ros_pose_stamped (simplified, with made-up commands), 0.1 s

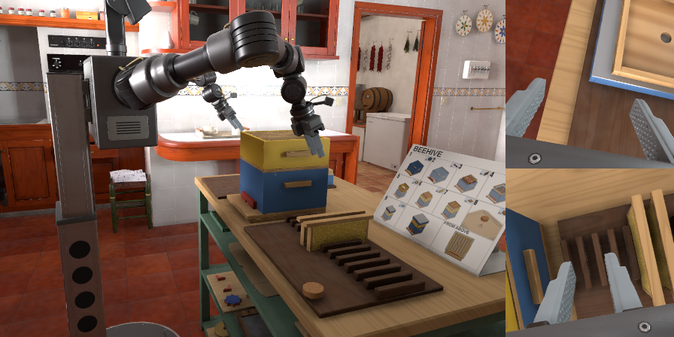R 557 -432 263, 42 -5 -91, -13 -99 0, 31. L 632 298 251, 61 -9 -79, -13 -99 1, 86. Base. Camera -128 -1323 470, 45 86 -23, 89 -46 1
right_pose: {position: {x: 0.5572, y: -0.4315, z: 0.2635}, orientation: {x: 0.974, y: -0.064, z: 0.215, w: 0.013}}
right_gripper: {position: 0.0311}
left_pose: {position: {x: 0.6318, y: 0.2980, z: 0.2515}, orientation: {x: 0.943, y: -0.058, z: 0.326, w: 0.028}}
left_gripper: {position: 0.0861}
base: {forward: 0.0000, left: 0.0000, turn_left: 0.000}

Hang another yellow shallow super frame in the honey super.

right_pose: {position: {x: 0.5505, y: -0.4721, z: 0.2187}, orientation: {x: 0.974, y: -0.064, z: 0.216, w: 0.014}}
left_pose: {position: {x: 0.6318, y: 0.2988, z: 0.2511}, orientation: {x: 0.943, y: -0.058, z: 0.326, w: 0.028}}
